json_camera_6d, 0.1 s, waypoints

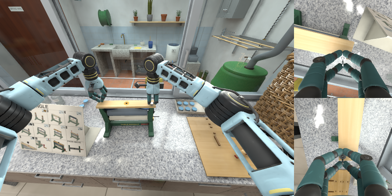R 29 21 557, 0 76 65, -4 -65 76, 0, tips 18 -7 130, 19 6 130, -19 5 130, -19 -7 130. L -274 1 577, 1 76 65, -97 16 -18, 0, tips 19 6 130, 19 -8 131, -19 -8 129, -19 8 129. Base. Camera 631, 0 -76 -65
{"right": {"position": [0.029, 0.021, 0.557], "rotation": [-0.999, 0.025, -0.032, -0.041, -0.651, 0.758], "gripper": 0.000, "thumb": [0.018, -0.007, 0.130], "index": [0.019, 0.006, 0.130], "middle": [-0.019, 0.005, 0.130], "ring": [-0.019, -0.007, 0.130]}, "left": {"position": [-0.274, 0.001, 0.577], "rotation": [0.246, 0.625, -0.741, -0.969, 0.164, -0.184], "gripper": 0.000, "thumb": [0.019, 0.006, 0.130], "index": [0.019, -0.008, 0.131], "middle": [-0.019, -0.008, 0.129], "ring": [-0.019, 0.008, 0.129]}, "base": [0.000, 0.000, 0.000]}

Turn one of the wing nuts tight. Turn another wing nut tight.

{"right": {"position": [0.028, 0.019, 0.557], "rotation": [-0.479, -0.579, 0.660, 0.878, -0.312, 0.363], "gripper": 0.000, "thumb": [0.019, 0.023, 0.108], "index": [0.019, -0.036, 0.093], "middle": [-0.019, -0.035, 0.092], "ring": [-0.019, 0.034, 0.093]}, "left": {"position": [-0.275, 0.001, 0.577], "rotation": [-0.760, 0.420, -0.495, -0.649, -0.485, 0.586], "gripper": 0.000, "thumb": [0.018, -0.022, 0.109], "index": [0.019, 0.037, 0.090], "middle": [-0.019, 0.031, 0.095], "ring": [-0.019, -0.031, 0.096]}, "base": [0.000, -0.001, 0.000]}
